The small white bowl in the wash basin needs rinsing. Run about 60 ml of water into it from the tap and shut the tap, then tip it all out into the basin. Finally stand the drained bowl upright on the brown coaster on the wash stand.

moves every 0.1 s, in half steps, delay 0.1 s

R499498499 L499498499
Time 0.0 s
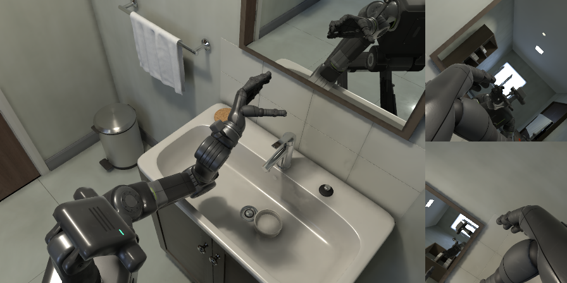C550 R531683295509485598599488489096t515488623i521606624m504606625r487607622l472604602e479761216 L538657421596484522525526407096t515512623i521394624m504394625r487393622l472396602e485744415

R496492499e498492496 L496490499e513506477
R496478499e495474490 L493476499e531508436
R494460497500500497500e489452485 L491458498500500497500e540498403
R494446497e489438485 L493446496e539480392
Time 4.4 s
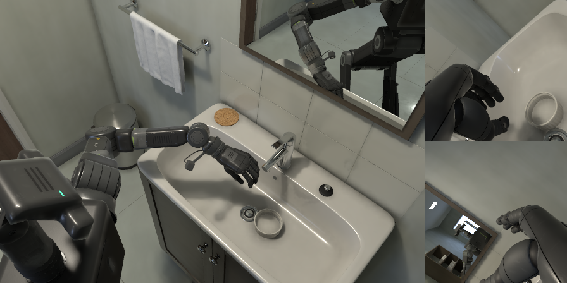C550 R530658295508485598599487490096t515488623i521606624m504606625r487607622l472604602e472730210 L522751415538592489427537558023t515472624i521434626m504434625r488434622l472432609e412717432

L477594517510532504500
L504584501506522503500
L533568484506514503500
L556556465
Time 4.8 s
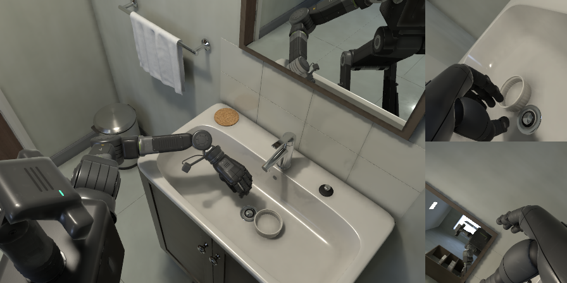C550 R530657295508485598599487490096t515488623i521606624m504606625r487607622l472604602e472730210 L520767417534593486437533570023t515472624i521434626m504434625r488434622l472432609e415722429

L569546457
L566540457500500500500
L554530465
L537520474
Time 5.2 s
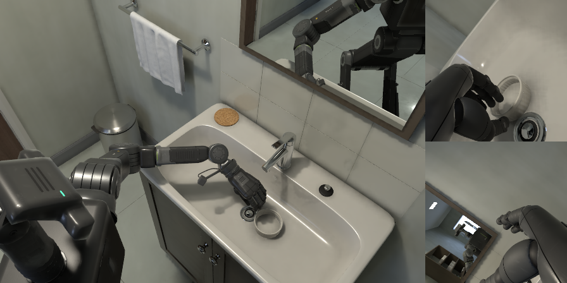C550 R531658295509485598599487489096t515488623i521606624m504606625r487607622l472604602e472730210 L533777409533593487438532572023t515472624i521434626m504434625r488434622l472432609e428728426

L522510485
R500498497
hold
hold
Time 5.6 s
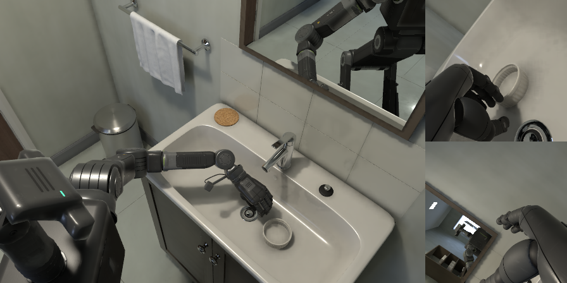C550 R531658295508484598599487490096t515488623i521606624m504606625r487607622l472604602e472730210 L537779407533593487438532572023t515472624i521434626m504434625r488434622l472432609e433731424

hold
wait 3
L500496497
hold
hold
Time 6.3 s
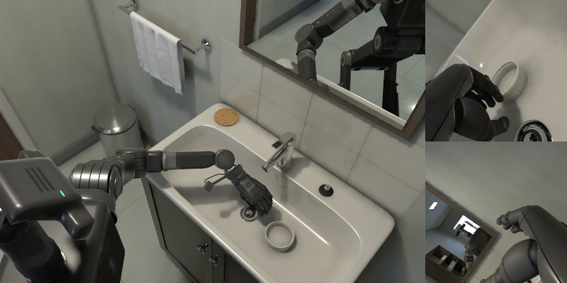C550 R531657295508484598599487490096t515488623i521606624m504606625r487607622l472604602e472729210 L537779407533593487438532572023t515472624i521434626m504434625r488434622l472432609e433731424

hold
L504498493
L509498484
L519498471
L525498461
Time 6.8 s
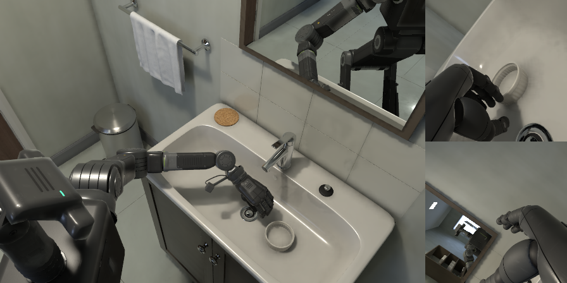C550 R531657295508484598599487490096t515488623i521606624m504606625r487607622l472604602e472729210 L538779404533593487438532572023t515472624i521434626m504434625r488434622l472432609e434731423

L531498455501500499500
L529498456
L523498466
L514496475
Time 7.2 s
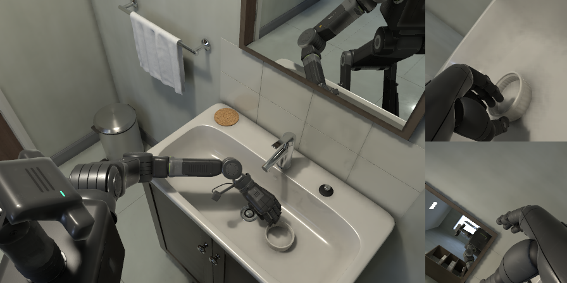C550 R531658295508484598599487489096t515488623i521606624m504606625r487607622l472604602e472729210 L544779397534593487438532572023t515472624i521434626m504434625r488434622l472432609e438733421

L506498487
hold
hold
hold
L500504497
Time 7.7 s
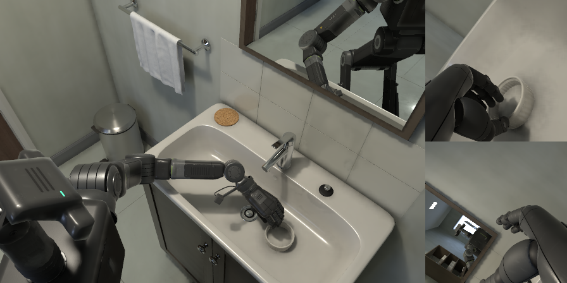C550 R531657295508484598599487490096t515488623i521606624m504606625r487607622l472604602e472729210 L545779395534593487438532572023t515472624i521434626m504434625r488434622l472432609e440733420

L503512497
L504524498
L506532500
L504536498
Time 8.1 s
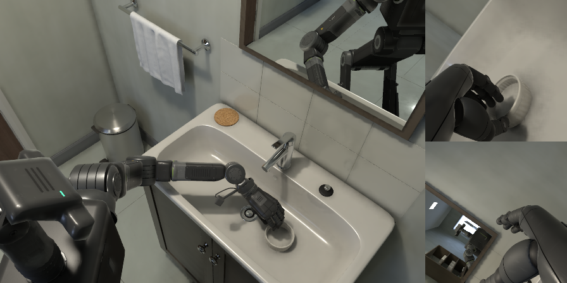C550 R531657295508484598599487489096t515488623i521606624m504606625r487607622l472604602e472729210 L546782395534593487438532572023t515472624i521434626m504434625r488434622l472432609e440735419

L503532497
L503524497
L501514499
hold
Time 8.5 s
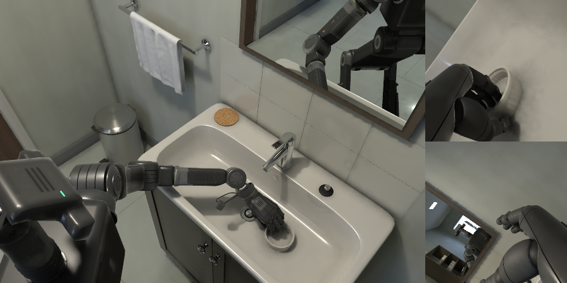C550 R531658295508484598599487489096t515488623i521606624m504606625r487607622l472604602e472729210 L546789394534593487438532572023t515472624i521434626m504434625r488434622l472432609e442737416

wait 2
Lt500495500i500506500m500504500r500505500l500505500
hold
Lt500495500i500506500m500504500r500505500l500506500
Lt500496500i500506500m500505500r500505500l500506500
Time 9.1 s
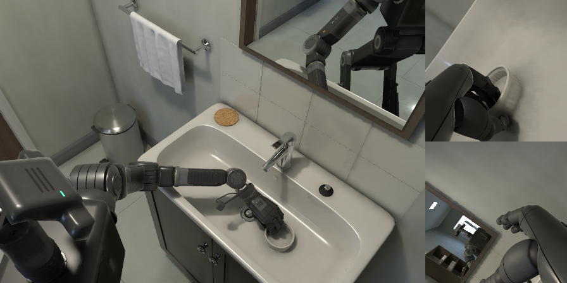C550 R531658295508484598599487490096t515488623i521606624m504606625r487607622l472604602e472729210 L546789395534593487438532572015t515468624i521439626m504437625r488438622l472436609e442737415

Lt500501500i500506500r500505500l500506500
Li500507499m500505500r500501500l500506500
Li500506499m500505500l501506500
Lm500505500
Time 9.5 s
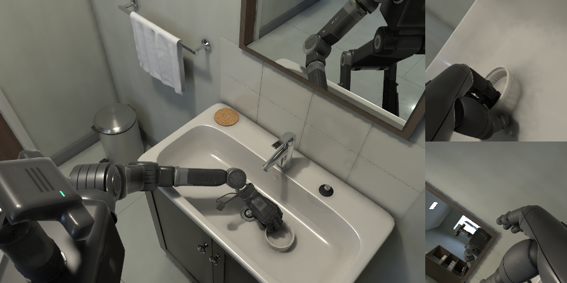C550 R531657295508484598599487490096t515488623i521606624m504606625r487607622l472604602e472729210 L546789394534593487439532572009t515468625i521446626m504443625r487441622l472443610e442737415

Lm500505500
Lt500492498i500502499m500500499r500502499l500505499
Lt501481494i499508497m500502498r500503499
Lt503471488i499514493m500504496r500504498l501503499
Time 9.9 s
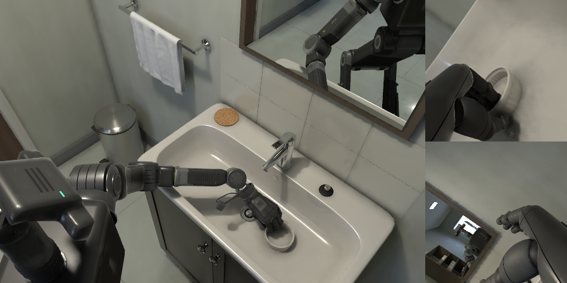C550 R531658295508484598599487489096t515488623i521606624m504606625r487607622l472604602e472729210 L546789395534593488439532572004t515467624i521449625m504448625r487441622l472448610e442737415

Lt502479492i499512494m500504498
Ll500501500
L499498499i494512495
L499492501t501480493
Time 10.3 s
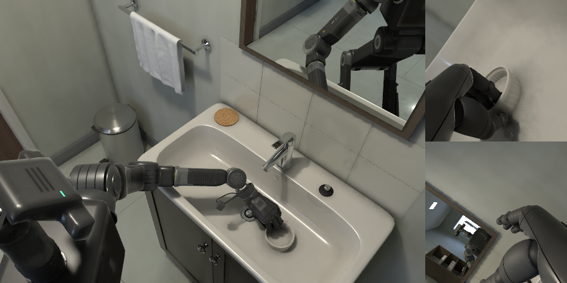C550 R531658295508484598599487490096t515488623i521606624m504606625r487607622l472604602e472729210 L546789395534593487438532572001t516464624i523449625m504448624r487442621l473450609e442737415

L496482507t502478491i497515493m501504498r501503499
L492468515501500499500t501481493i497514494m501503499e487484523
L487464526503498497500t502479492i497514493e480480528
L481466542503498497500t501480493i497513494e474478528
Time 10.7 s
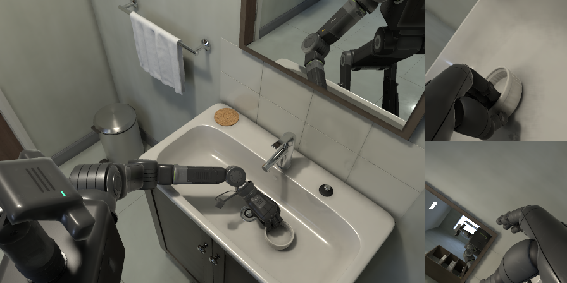C550 R531658295508484598599487490096t515488623i521606624m504606625r487607622l472604602e472730210 L545786396534593488438532572001t516465624i523449625m505448624r488442621l472451609e441736418

L474474558503498497500t502479492i496514493m500504498
L468484574504498496500t502476490i495515493
L463494582504498496500t504474489i499518492m500505498r500504499
L460500588504498496500t505472488i502518492m500506497
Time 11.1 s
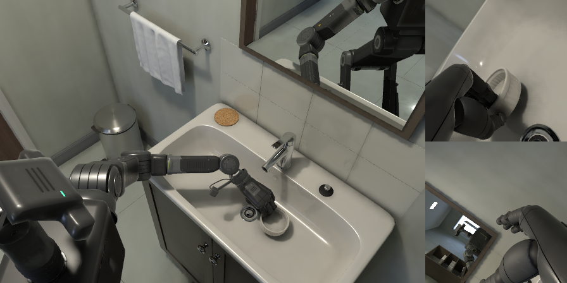C550 R531657295508484598599487490096t515488623i521606624m504606625r487607622l472604602e472729210 L541781407536593491438531572000t514464624i518449625m505448624r488443621l472451609e435732423

L465502582506498497500i499519491
L469508569506498497500
L478512551
L486518530501498499500
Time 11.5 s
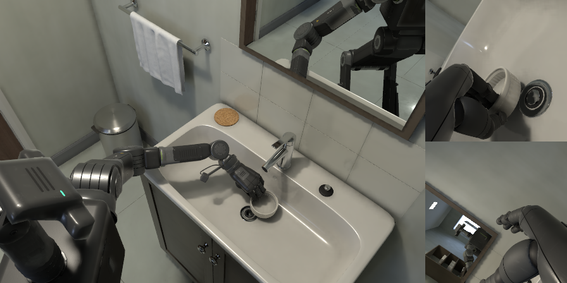C550 R531657295508485598599487490096t515488623i521606624m504606625r487607622l472604602e472730210 L534782424538592494438531572000t515464624i520449625m504449624r488443621l472451609e431730425

L495518512
L497516503
L500512500
L499508499
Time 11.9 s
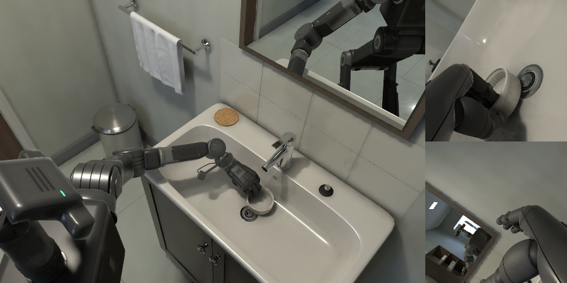C550 R531657295508484598599487490096t515488623i521606624m504606625r487607622l472604602e472730210 L532787428539592495437531572000t515464624i520449625m504449624r488443621l472451609e431731423

L500506497
hold
hold
hold
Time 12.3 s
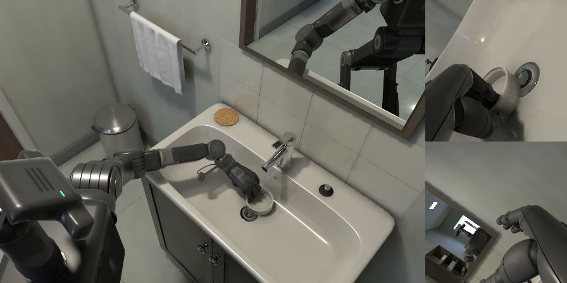C550 R531657295508484598599487490096t515488623i521606624m504606625r487607622l472604602e472730210 L532788428539592495438531572000t515464624i520449625m504449624r488444621l472451609e431732423

Lt502486495i500510496m500503499r500501500
L500496500t500499500i500501500m500501500r500501500
Lt500501500i500499500m500499500r500499500l500499500
Lt500501500i499498500m500498500r500498500l500498500
L500494497t500501500i499497500m500497500r500497500l500497500
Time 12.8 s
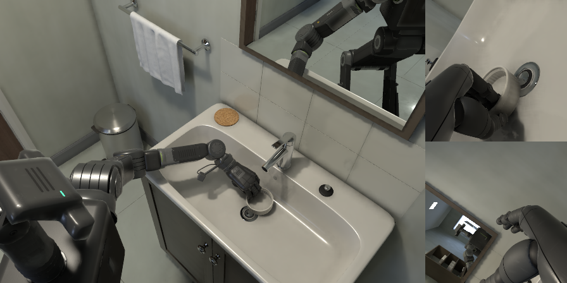C550 R531657295508484598599487490096t515488623i521606624m504606625r487607622l472604602e472730210 L532788428539592495438531572003t515466624i521448626m504449624r488443621l472451609e431731423

Lt500502500m500497500r500497500l500496500
L500490497t500508499i500488500m500490500r500491500l499487500
L499484499t500507500i501488500m500490501
L497464500499500499500t500503500i501491500m500492501r500496500l500491500
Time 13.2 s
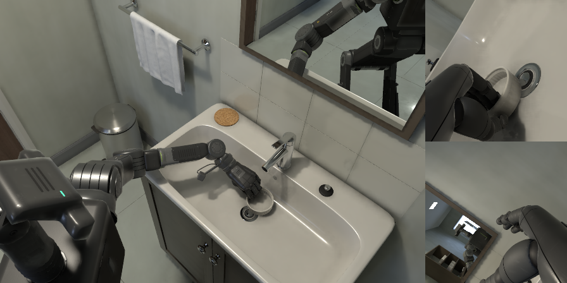C550 R531657295508484598599487490096t515488623i521606624m504606625r487607622l472604602e472730210 L532787428539592495437531572011t515469624i520443626m504443624r488438621l472444609e431731423

L494442503497500497500m500496501l501493500
L490418508493500493500l501496500e474470525
L485404513487500491500t500501500i500498499m500497500r500499500l500496500
L482394519478500485500l500497500
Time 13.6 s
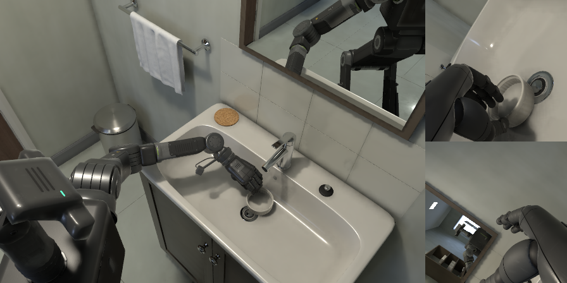C550 R531657295508484598599487490096t515488623i521606624m504606625r487607622l472604602e472729210 L531777429541591493438534571023t515473624i521434626m504435625r488434621l473433609e427728427

L483390525472500483500i500499500l500498500
L492388533466498477500
L500390538461498475500
L509394543456498471500e533504500
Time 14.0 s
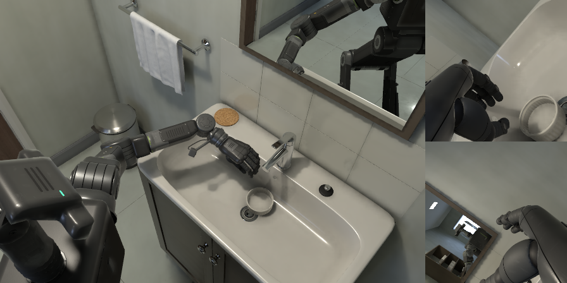C550 R530657295508484598599487490096t515488623i521606624m504606625r487607622l472604602e472729210 L528755434551583478443552563026t515474624i521433625m504433625r488433621l472430609e423725429

L518398543453500468500e547502502
L526404534455498469500
L532410521459498474500
L536424503468500479500
